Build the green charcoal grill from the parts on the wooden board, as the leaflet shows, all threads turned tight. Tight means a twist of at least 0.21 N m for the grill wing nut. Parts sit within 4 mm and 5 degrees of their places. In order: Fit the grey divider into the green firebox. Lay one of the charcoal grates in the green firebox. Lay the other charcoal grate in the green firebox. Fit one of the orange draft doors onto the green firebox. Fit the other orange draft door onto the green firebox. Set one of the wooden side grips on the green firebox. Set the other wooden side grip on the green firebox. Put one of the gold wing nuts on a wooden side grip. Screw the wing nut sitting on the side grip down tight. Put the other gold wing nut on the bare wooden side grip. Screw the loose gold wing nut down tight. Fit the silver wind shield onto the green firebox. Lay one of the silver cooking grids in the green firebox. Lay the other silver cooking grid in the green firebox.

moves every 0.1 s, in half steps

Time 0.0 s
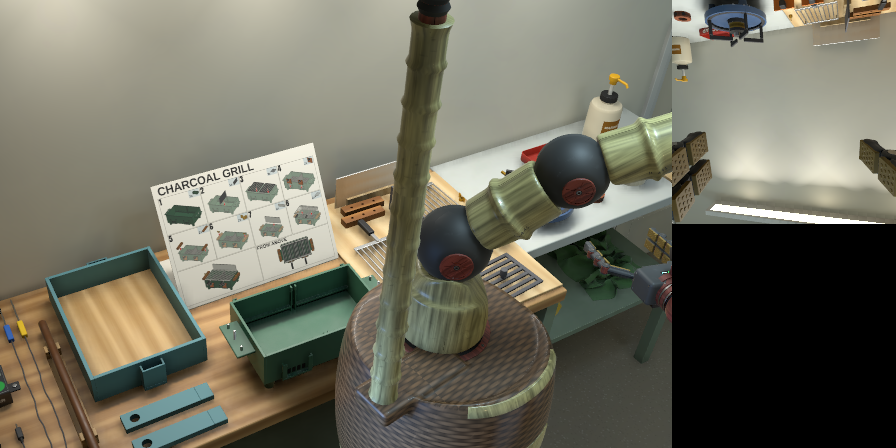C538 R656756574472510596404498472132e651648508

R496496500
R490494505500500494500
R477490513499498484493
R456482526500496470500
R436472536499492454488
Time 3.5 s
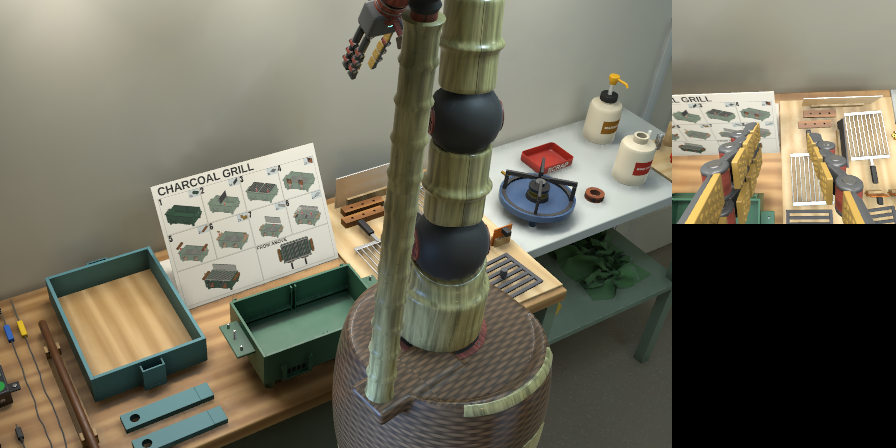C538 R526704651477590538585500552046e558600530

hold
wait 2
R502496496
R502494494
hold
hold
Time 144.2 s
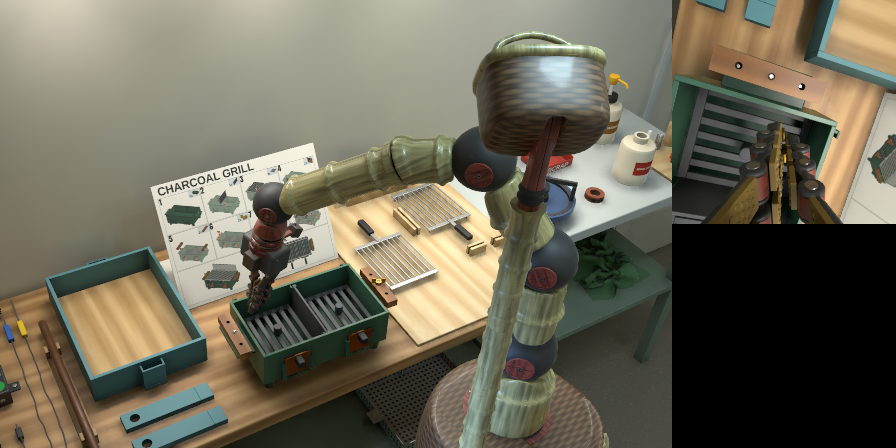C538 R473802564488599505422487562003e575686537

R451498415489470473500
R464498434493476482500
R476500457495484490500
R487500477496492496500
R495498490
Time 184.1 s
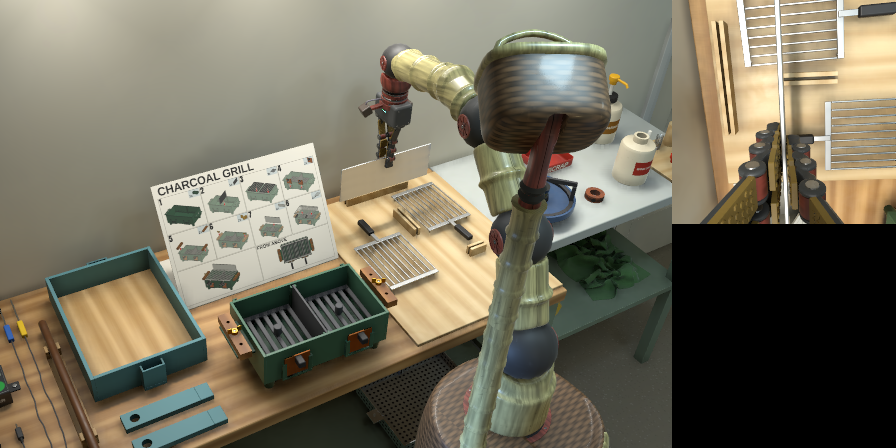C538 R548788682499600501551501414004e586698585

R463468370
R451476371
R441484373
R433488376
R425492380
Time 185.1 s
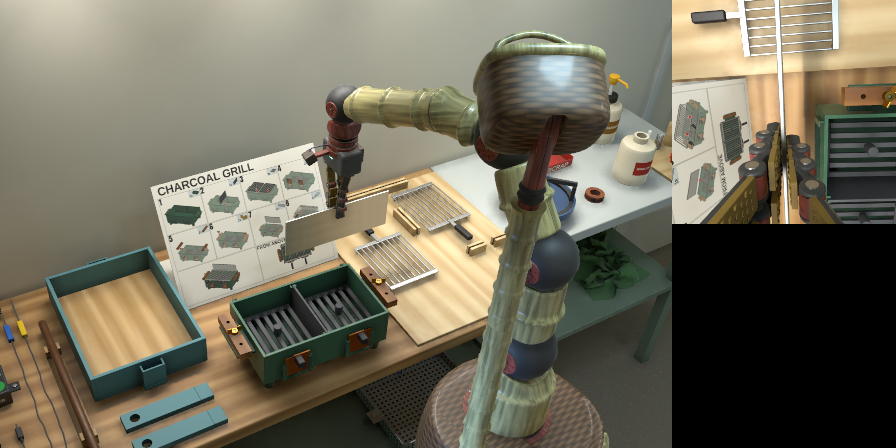C538 R515784623500600501550501413004e586684550

R414506393
R419506401498502502500
R429508412
R444508429
R459508446
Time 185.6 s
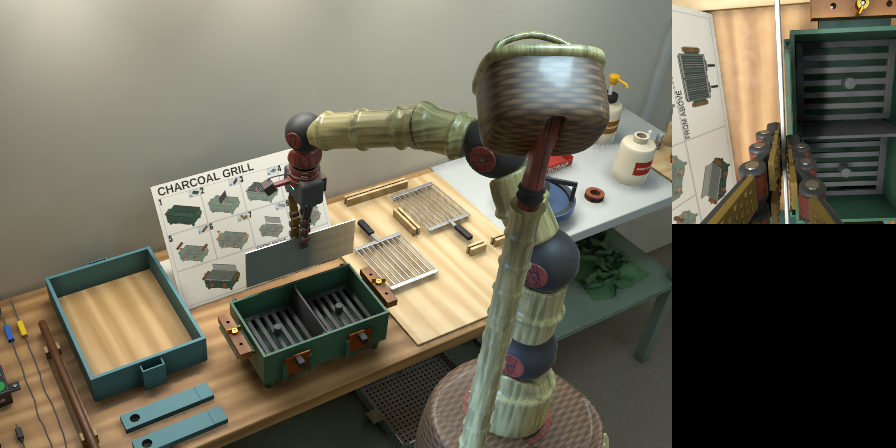C538 R496787599500600501549501413004e580685545

R474504468
R487502485
R496500496
hold
hold
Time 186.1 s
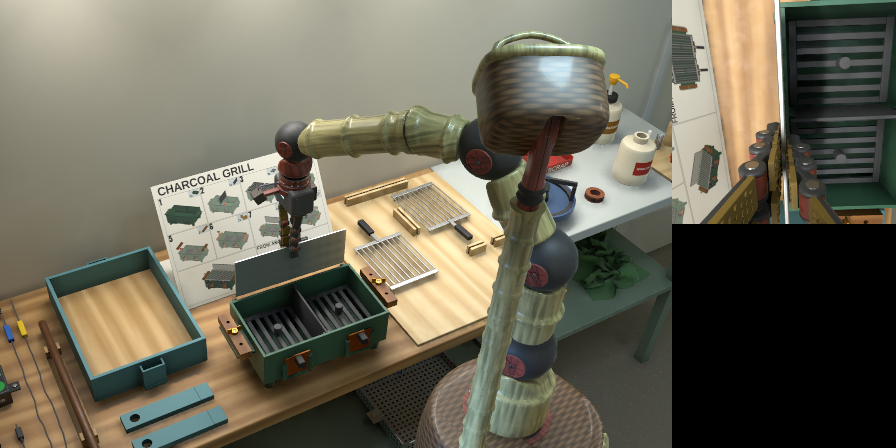C538 R493788595499600500549500413004e579685544

hold
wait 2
R504496502
R506496504
hold
hold
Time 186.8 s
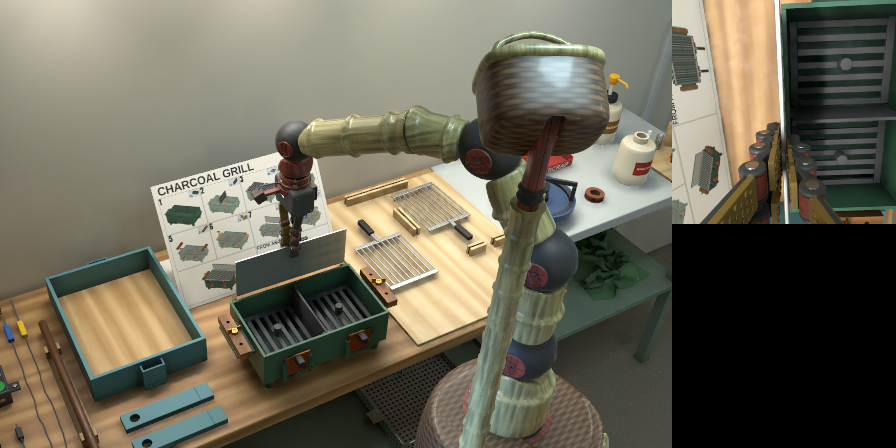C538 R493789595499600500549500413004e579685545

hold
R502498500498500504500
R500502502496500506500
R502504502
R504502498498500502500
R504500496
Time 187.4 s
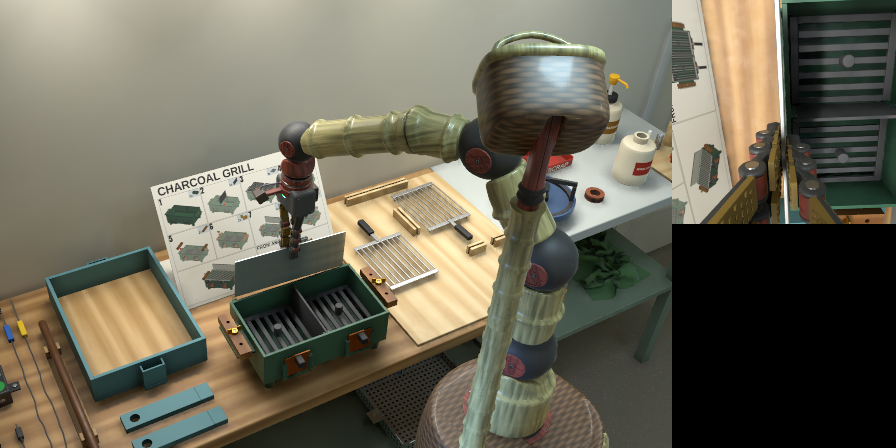C538 R493790596497600498549500413004e579685545

R504498496
R506498500
R508500502
R506500502500500498500
R502502500
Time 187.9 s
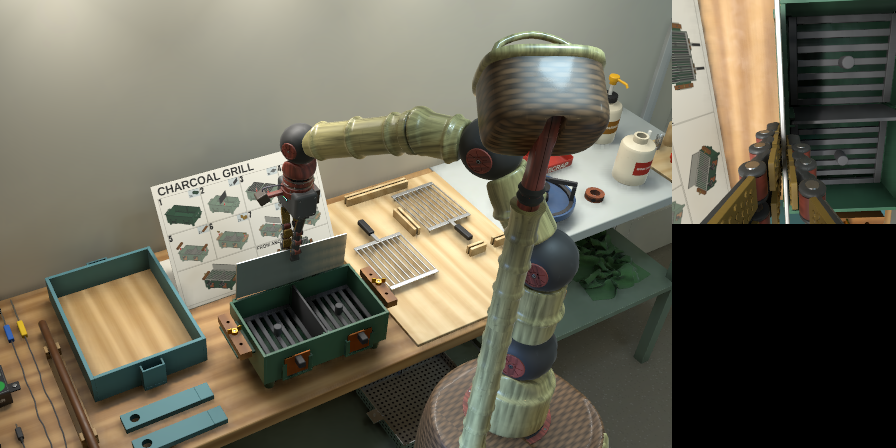C538 R493791595497600498549500413004e579686545

R500502498502500496500
R500502498502500496500
hold
R502496498
hold
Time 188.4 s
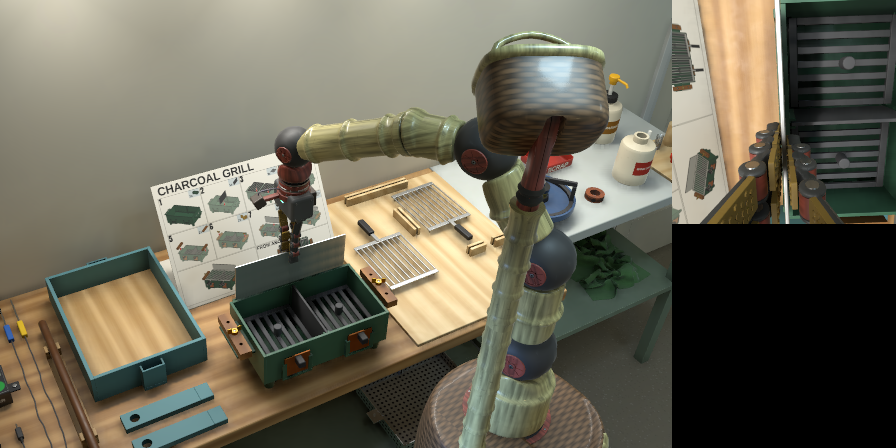C538 R493792595499600499549499413004e577686545

hold
hold
R502506500500500498500
R502516500
R502524500
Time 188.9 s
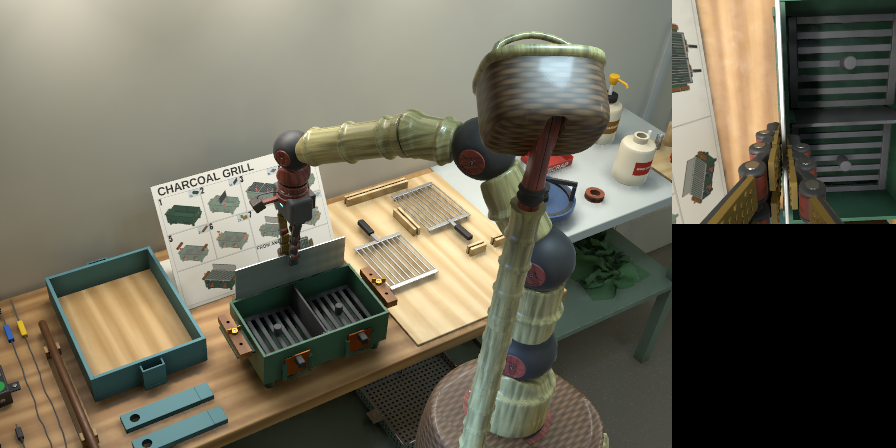C538 R492795595500600499549499413004e576687546

R502522500
R502516500500500500500
R502510500500500500512
R502504500
hold
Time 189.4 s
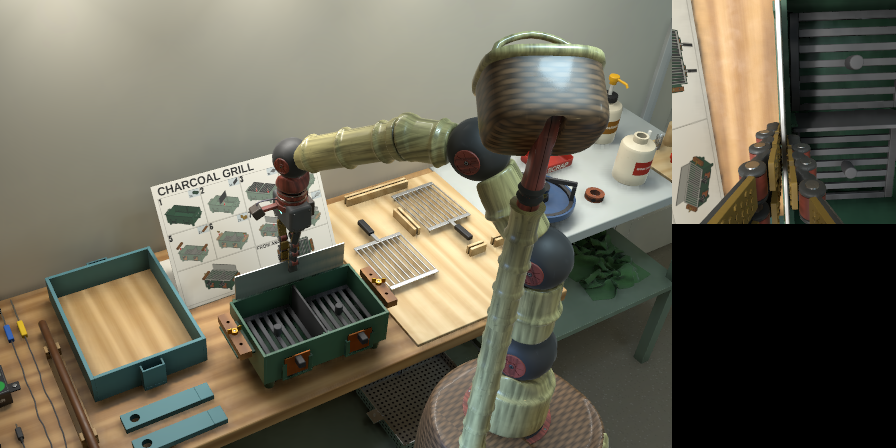C538 R492799595500600499549499413005e574688547

hold
hold
hold
hold
hold
R504482498
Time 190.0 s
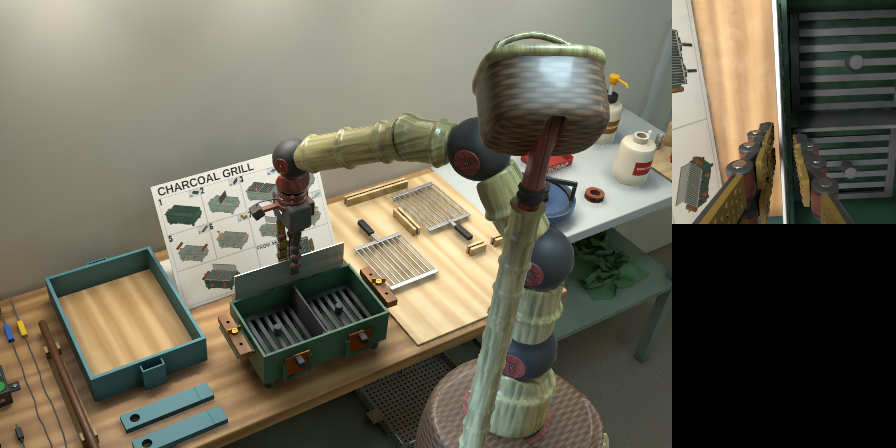C538 R492799595501600499549499413018e574688547

R508464500500500500504
R525444511502500502500
R553440523504500506512
R586458539513500517500
R611482550523498525519
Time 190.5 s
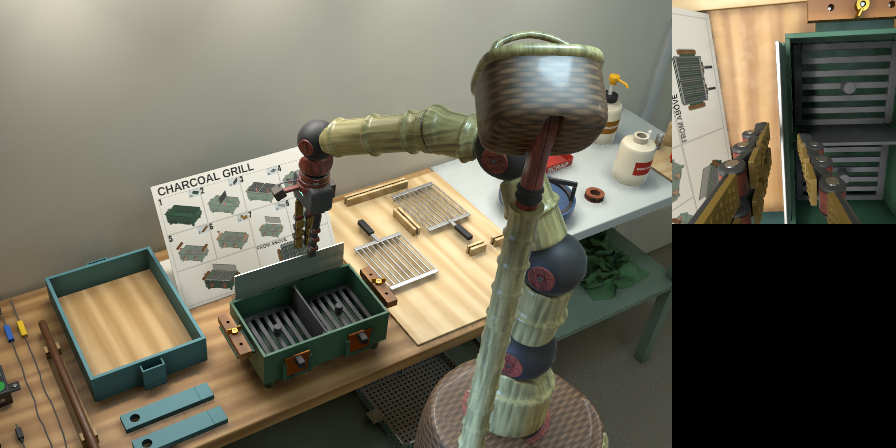C538 R504789601493600504549507413031e586683542

R623502557532498530500
R623508559536498530512
R621514559533500520500
R619516563528500510513
R616520567522502499500
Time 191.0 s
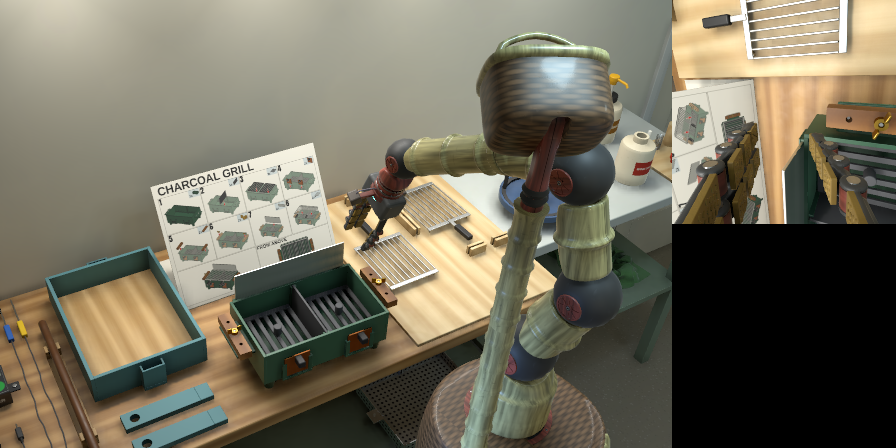C538 R534792616474592529546538420053e610682525

R616524571516502493514
R614526574511502489500
R612526578509502486513
R610530582507502484500
R605532584505502484513
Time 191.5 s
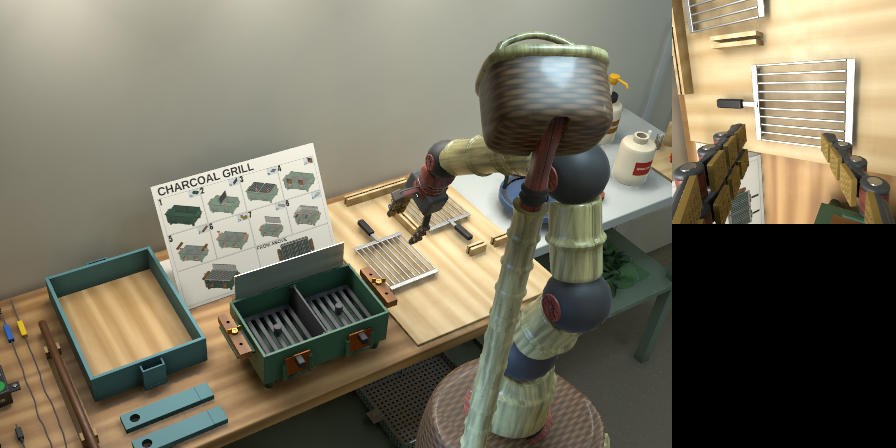C538 R561799635482591536549540422073e609683526

R601536588499502484500
R597538590493502484513
R593542591483500483500
R591544593475500485512
R589544593469500486500
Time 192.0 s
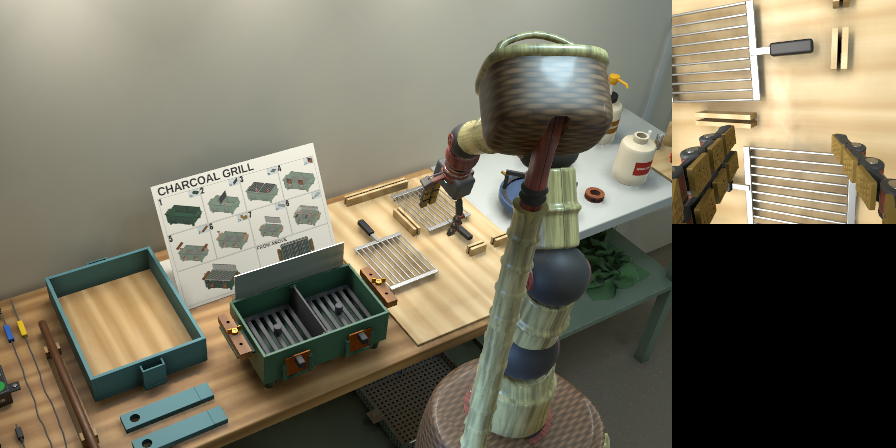C538 R583809657493597523553523418094e604686551

R585544589467498488510
R576542578470498490500
R562542568474498493505
R547534551484500495500
R534526536490500495500
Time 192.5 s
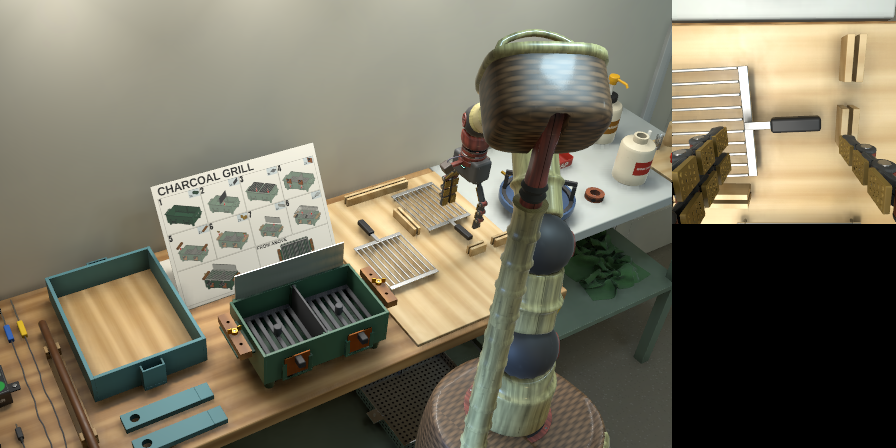C538 R600819675499600500554501416104e605697582

R519514517
R510508507
R502504502
R500500500
hold
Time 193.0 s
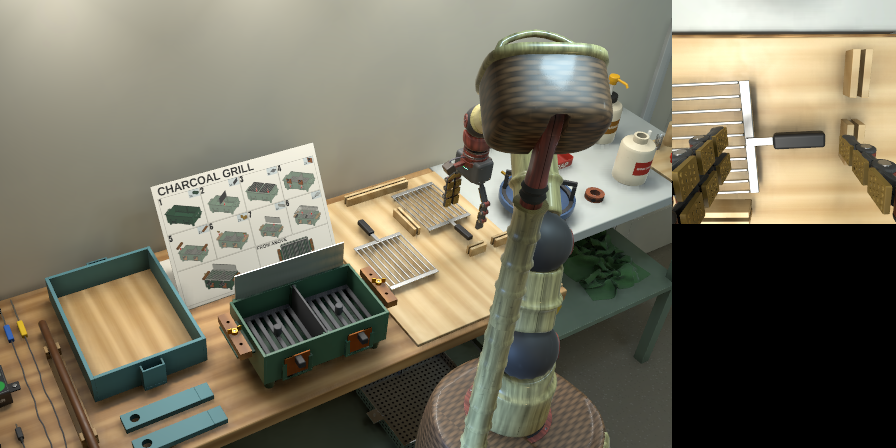C538 R601822677500600500555500416104e606700587

hold
hold
hold
R498496496
R496496494
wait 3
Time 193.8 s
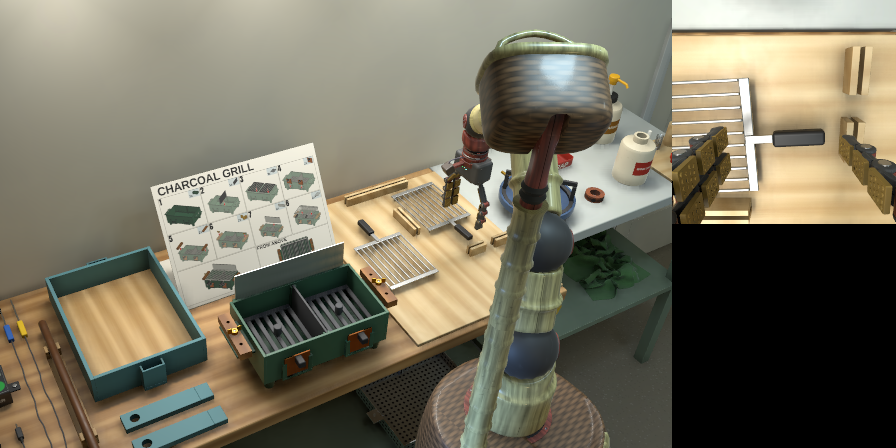C538 R601822677500600500555500416104e605699586

R500508498500500500496
R500520496
R500532496500498500500
R500536496
R500532498
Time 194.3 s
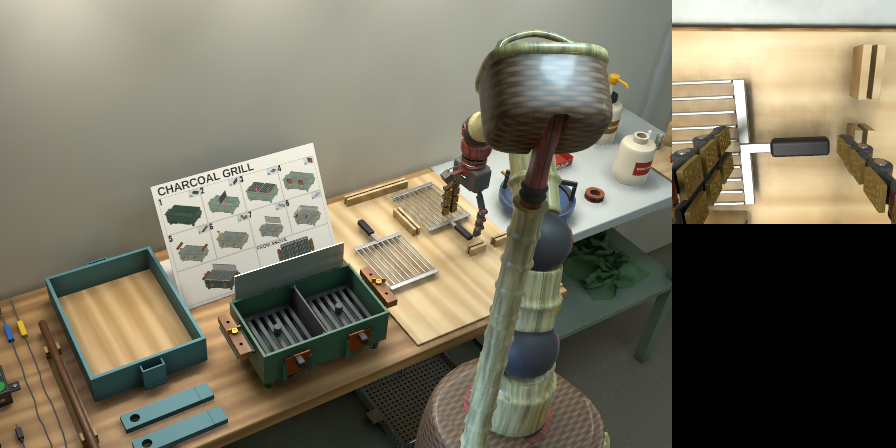C538 R601829676500600500555500417100e605702589

R500524496
R500510498
R500502496
hold
R500496496500500500460
R500496498500500500460
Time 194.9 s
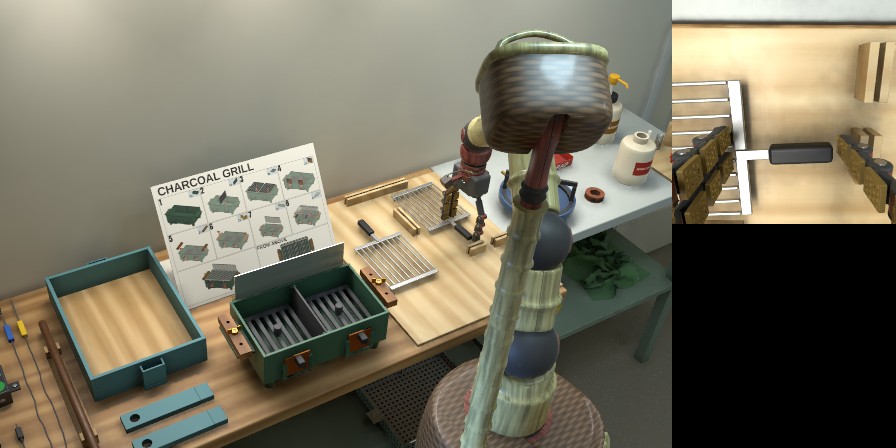C538 R601831676500600500555500417100e605703590

R500496498500500500460
hold
R500498496500500500460
R500498496500500500490
R500498496500500500490
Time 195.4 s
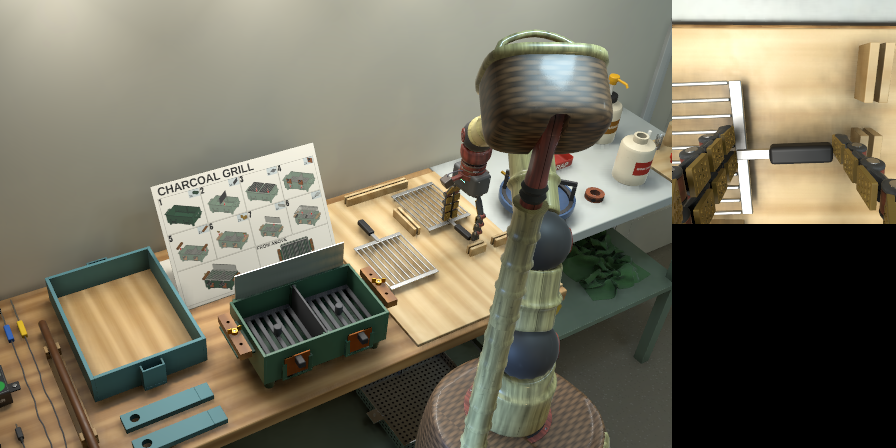C538 R601831677500600500556500417092e605703590

R500498496500500500490
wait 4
R500490498
R500480498
R498472498
R498470500
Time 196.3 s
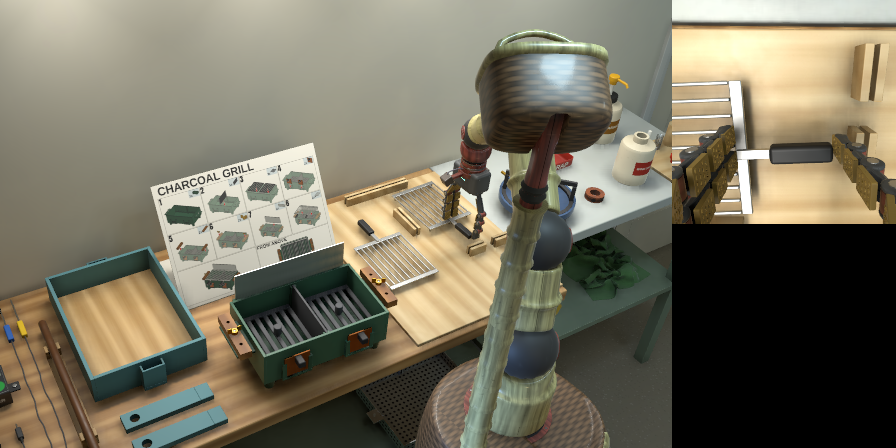C538 R601829676501600499555499417092e605702589

R500476498
R500486498
R500492498502500502500
hold
R500494498504500502500
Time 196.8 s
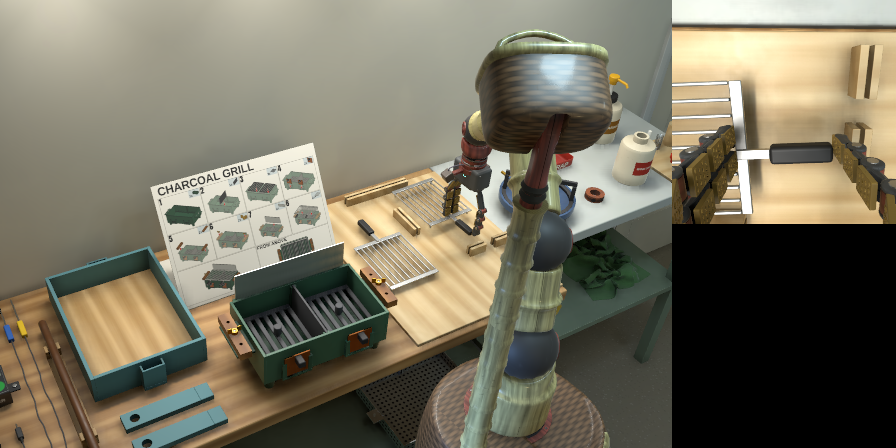C538 R601827676500600499556499417092e605701588

hold
hold
hold
R498478498
R498462492
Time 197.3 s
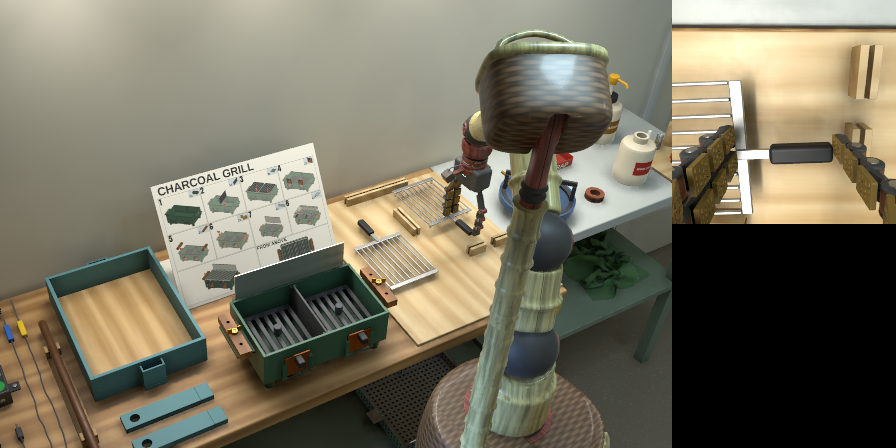C538 R601826676500600500556500417092e606701588

R494440468
R492434435502502502500
R485436403
R481448381
R479460371498502500500
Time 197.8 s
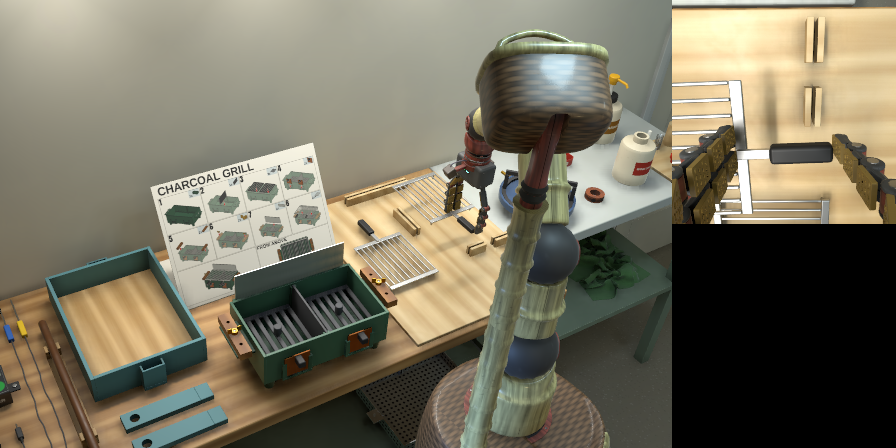C538 R598813659499600501555501416092e605690568

R479466369
R479470369
R477468369500502502500e507482380
R477468367e511488374
R477466367e515492375
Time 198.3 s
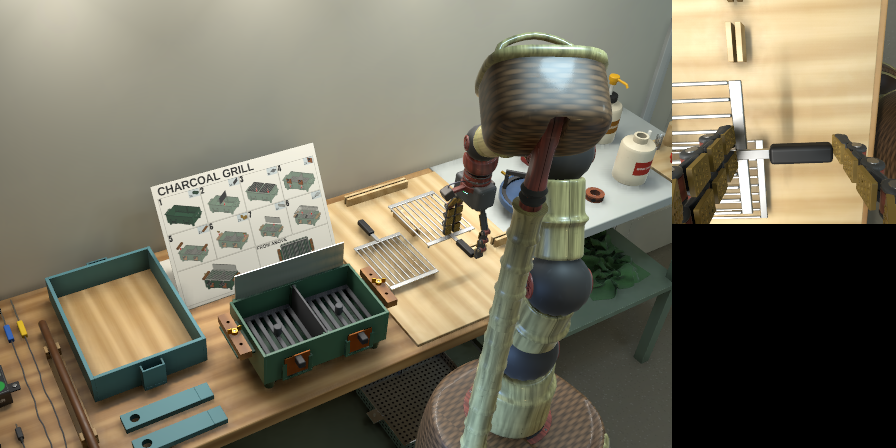C538 R593806627500600501553501415092e607683537

R475466368498502502500
R471468370
R465470370498502502500
R459470372
R451472375500502502500
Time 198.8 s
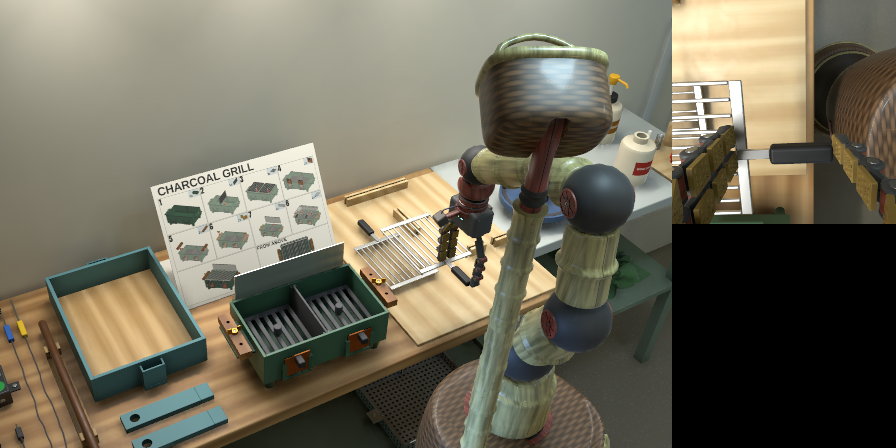C538 R586799594501600501552501415092e615684505

R442476383
R430480394498502504500
R419482405496502504500
R406486421
R394492432498502504500
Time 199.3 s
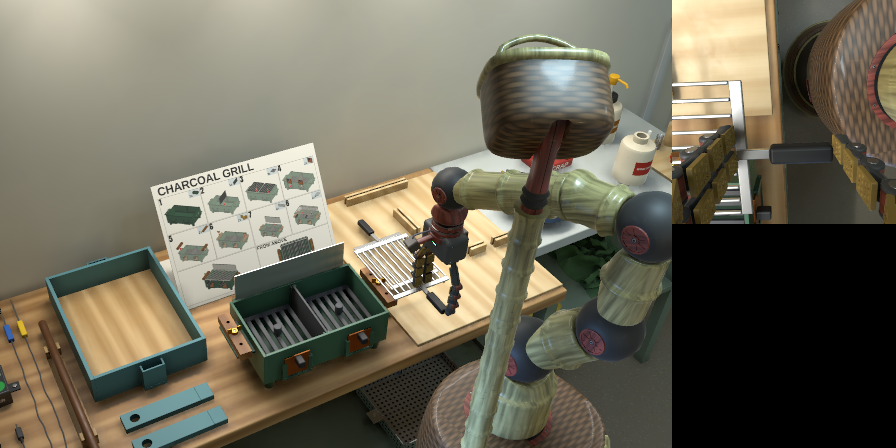C538 R568795569501600501550501414092e635688500

R387498446498502504500
R386504458498502504500
R398512468
R415518477500502504500
R441518483
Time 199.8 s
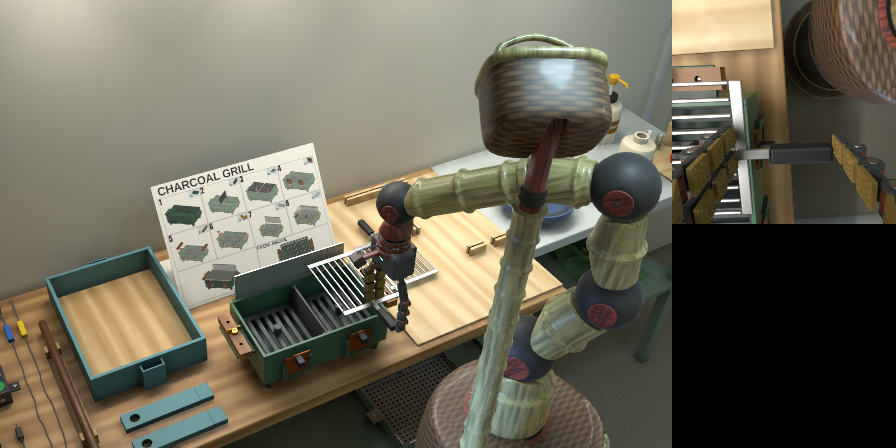C538 R542798559501600500549500413092e626683518

R463514490
R480510495
R492506498
R498502500
hold
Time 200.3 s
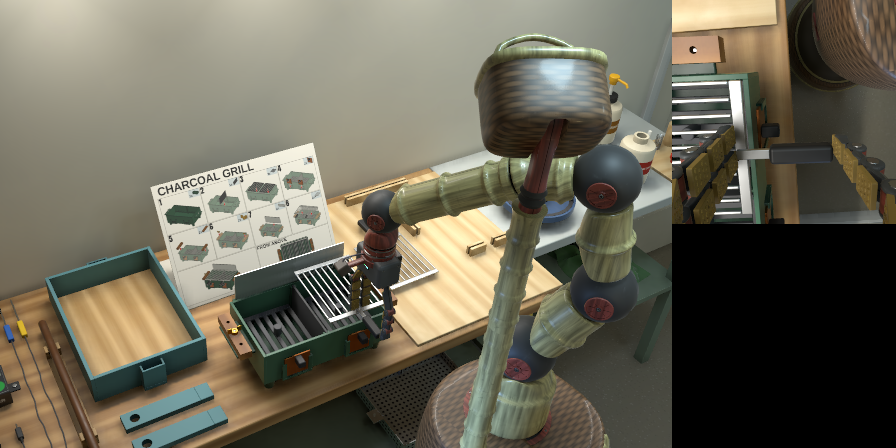C538 R536801557500600500549500413092e621683521

hold
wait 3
R504496502
R506496502
hold
hold
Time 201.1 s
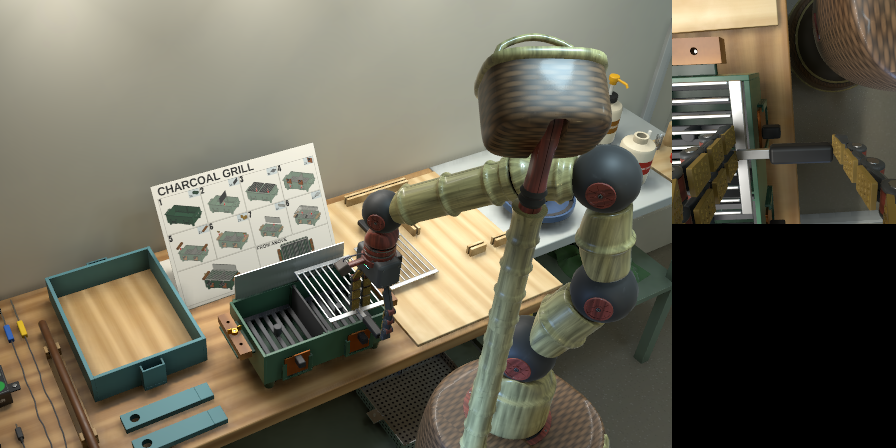C538 R537802558500600500549500413092e621683521

hold
R502504500502500500500
R502514500
R502522500
R502520500
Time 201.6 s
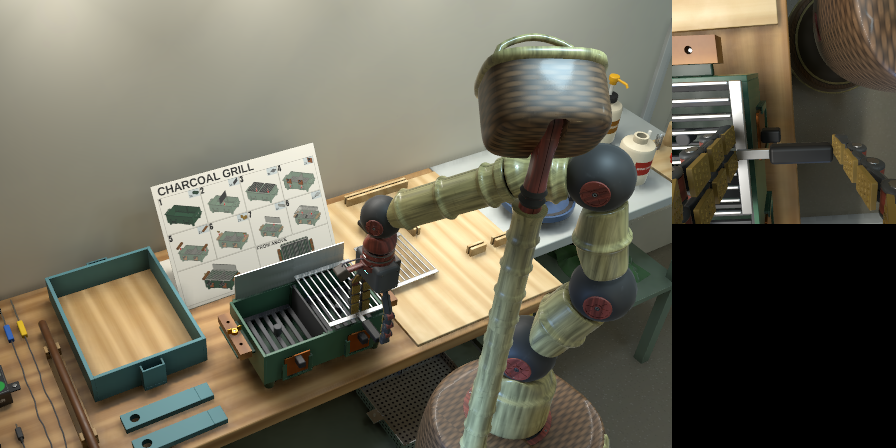C538 R536805558501600500549500413092e619683522

R504516500
R504512500500498500513
R504506500
hold
hold
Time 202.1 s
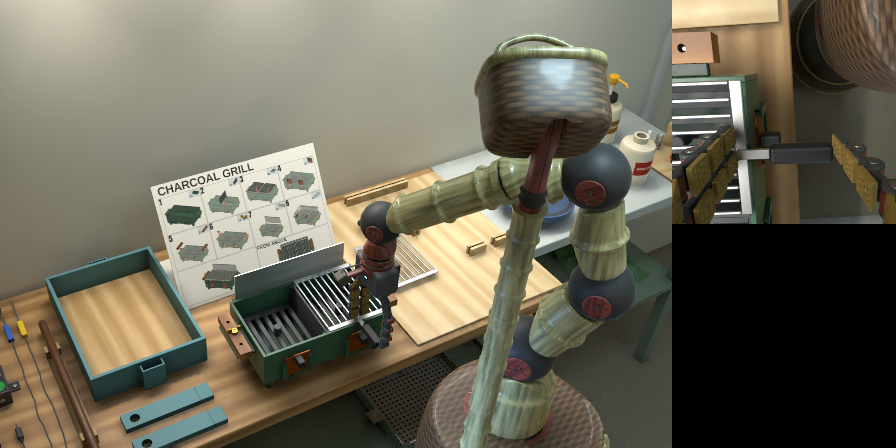C538 R537808558501600500550500413093e617683523

hold
hold
hold
hold
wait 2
R502480500
